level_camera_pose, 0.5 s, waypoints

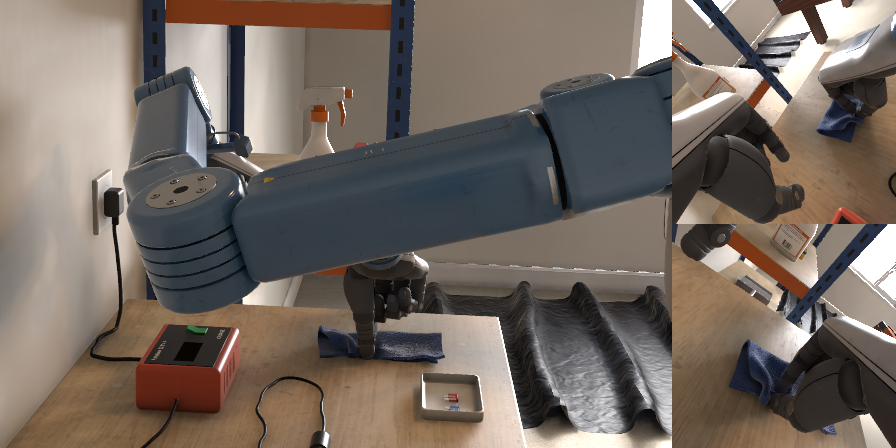R 64 568 1541, 2 99 12, 16 -12 98, 0, tips 22 59 175, 23 81 177, 9 62 97, -14 58 87, -30 57 78. L -118 456 1548, 0 100 0, -56 0 -83, 21, tips 22 -37 177, 21 -96 178, 9 -62 106, -14 -57 94, -30 -55 84. Camera 589, 1 24 97, 100 -3 0
R516642635502599512516488598000t500500500i500500500m500500500r500500500l500500500 L470614637500600500444500417021t500500500i500500500m500500500r500500500l500500500

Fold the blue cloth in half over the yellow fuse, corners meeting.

R516643636502599512516488598000t501511496i502489496m500501493r499502493l500502495 L470614637501600500444500417021i500501500
